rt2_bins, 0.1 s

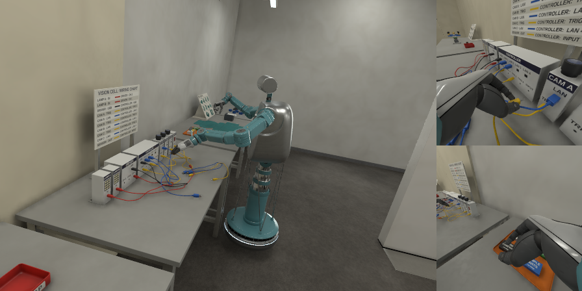R 516 -402 233, -22 63 -75, 94 34 0, 11, tips 15 28 124, 15 66 125, 6 43 74. L 588 483 93, 63 -15 -76, -24 -97 0, 0, tips 18 -36 124, 18 -58 125, 7 -45 63. Base. Camera 50 1962 694, 16 -94 -31, -97 -22 14

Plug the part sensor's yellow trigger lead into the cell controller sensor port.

0 128 128 128 128 128 128 224 128 128 128 128 128 128 128 128 128 135 135 123 129 128 142 255 128 125 126 128 130 126 128 128 128 128 128 128
